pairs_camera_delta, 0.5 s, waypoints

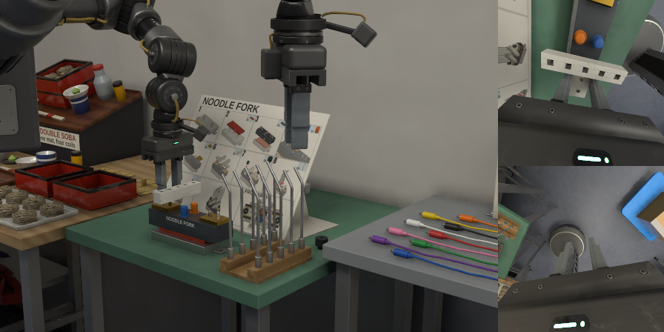R 61 -38 971, 0 97 24, 17 24 -96, 28. L -173 51 1621, 0 97 24, -65 18 -73, 32. Base. Camera 549, 0 -97 -24

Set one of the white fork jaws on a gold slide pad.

R: position x=+0 y=+0 z=+0 | L: position x=+0 y=+12 z=+4 rotation rx=+0.0 ry=-0.1 rz=+0.0 grip=-10 | base forward=+0 left=+0 turn_left=+0.0
